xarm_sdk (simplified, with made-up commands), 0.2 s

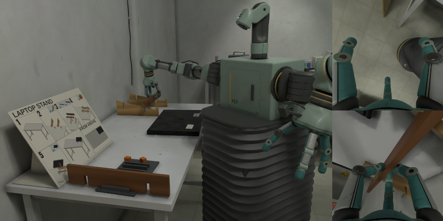R 87 -814 844, -17 -17 -97, 71 -70 0, 5, tips 0 -15 145, 6 7 143, -3 6 144. L 305 389 920, 31 -15 -94, 16 -97 20, 142, tips 0 82 147, 70 -41 147, -71 -41 146. Base. Camera 890 793 1245, -47 -84 -27, -87 50 -5
right.set_servo_cartesian([87.0, -813.8, 844.4, -179.9, 13.7, 45.4])
right.set_gripper_position(28)
right.move_thumb(0.0, -14.7, 144.6)
right.move_index(6.3, 6.6, 142.8)
right.move_middle(-3.0, 6.4, 144.5)
left.set_servo_cartesian([305.3, 388.5, 920.3, 167.9, -15.9, 12.5])
left.set_gripper_position(850)
left.move_thumb(0.0, 82.1, 146.6)
left.move_index(70.4, -40.8, 146.9)
left.move_middle(-70.7, -41.1, 146.4)
base.move(0.0, 0.0, 0.0)

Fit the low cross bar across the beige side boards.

right.set_servo_cartesian([88.5, -815.1, 843.8, -180.1, 13.9, 45.1])
right.set_gripper_position(255)
right.move_thumb(0.0, 19.1, 118.9)
right.move_index(-26.8, -15.7, 105.8)
right.move_middle(32.4, -19.1, 99.8)
left.set_servo_cartesian([305.3, 388.7, 920.2, 167.8, -15.9, 12.6])
left.move_thumb(0.0, 82.0, 146.6)
left.move_index(70.7, -40.6, 147.0)
left.move_middle(-70.7, -41.2, 146.3)
base.move(-0.1, 0.0, 0.0)
